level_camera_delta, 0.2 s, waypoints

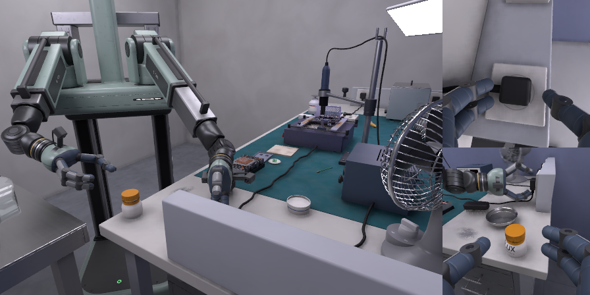R -304 272 612, 91 30 -27, -28 0 -96, 61, tips 0 -40 145, 12 38 146, -12 38 146. L -14 291 476, -4 13 -99, -1 -99 -13, 57, tips 0 40 145, 12 -35 147, -12 -34 146. Camera 1174, -1 32 95, 100 2 0

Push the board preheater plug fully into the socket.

R500500500500500500501t500500500i500500500m500500499 L506487532500500500497t500496500i500500500m500500500
